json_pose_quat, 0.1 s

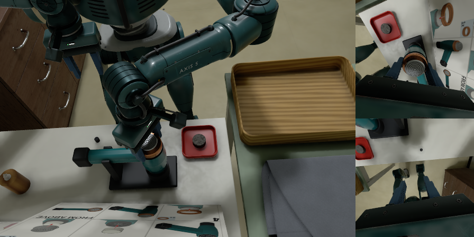R 296 -107 227, 0 -1 -100, 0 -100 1, 46. L 499 13 164, 0 0 -100, 77 -64 -1, 57. Base. Camera 812 80 710, -56 1 -83, 16 98 -9
{"right": {"position": [0.296, -0.107, 0.227], "rotation": [0.006, 1.000, 0.000, -0.002], "gripper": 0.046}, "left": {"position": [0.499, 0.013, 0.164], "rotation": [0.002, -0.904, -0.426, 0.001], "gripper": 0.057}, "base": [0.000, 0.000, 0.000]}

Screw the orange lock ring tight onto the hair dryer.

{"right": {"position": [0.296, -0.106, 0.228], "rotation": [0.006, 1.000, 0.000, -0.003]}, "left": {"position": [0.499, 0.014, 0.164], "rotation": [0.003, -0.979, -0.204, 0.005], "gripper": 0.048}}
